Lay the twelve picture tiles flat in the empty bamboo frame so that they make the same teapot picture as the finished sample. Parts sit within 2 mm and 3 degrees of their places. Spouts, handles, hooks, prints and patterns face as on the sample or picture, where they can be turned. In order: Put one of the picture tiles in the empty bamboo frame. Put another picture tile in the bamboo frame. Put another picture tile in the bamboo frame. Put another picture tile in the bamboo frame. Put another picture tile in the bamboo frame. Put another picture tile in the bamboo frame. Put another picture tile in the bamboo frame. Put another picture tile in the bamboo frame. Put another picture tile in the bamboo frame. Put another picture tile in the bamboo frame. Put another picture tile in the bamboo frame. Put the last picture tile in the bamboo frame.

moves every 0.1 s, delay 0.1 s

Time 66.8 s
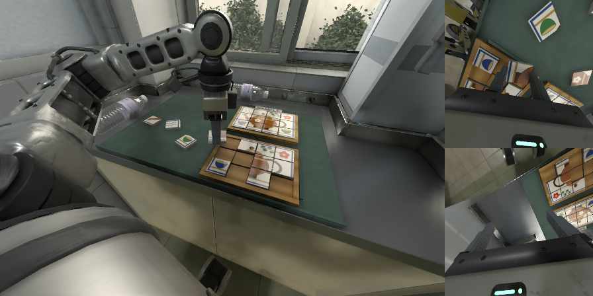C542 R571512290500600500417500556110e590474223 L498561326499600500506500600046e431525333 E534542

L521500462500517500500
L517502466499515500500
L514504473499512499500
L509506483500507499500
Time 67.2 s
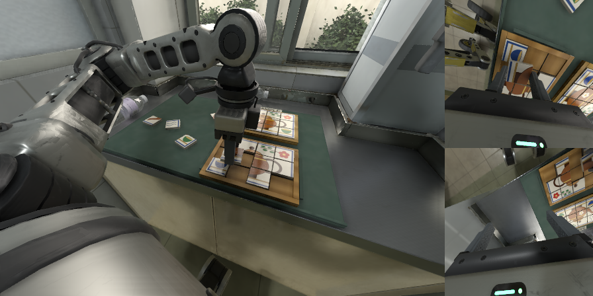C542 R571512290500600500417500556110e590474223 L507562310499600500530500595046e443523336 E534542

L504508492500503500500
L501508497
L501507500
L500505500
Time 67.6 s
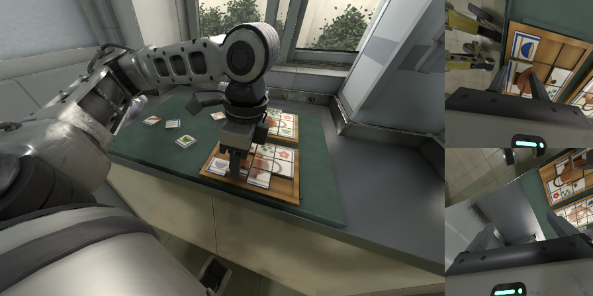C542 R571512290500600500417500556110e590474223 L508565306500600500535500594046e445525337 E534542

hold
hold
hold
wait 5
L500504501500501500500
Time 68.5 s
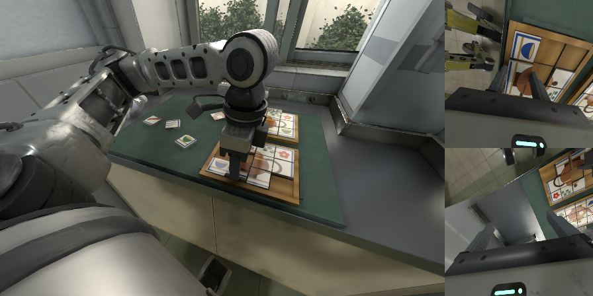C542 R571512290500600500417500556110e590474223 L508566307500600500534500594046e445525337 E534542

L500507501
L500507500
L500505500
L500503500
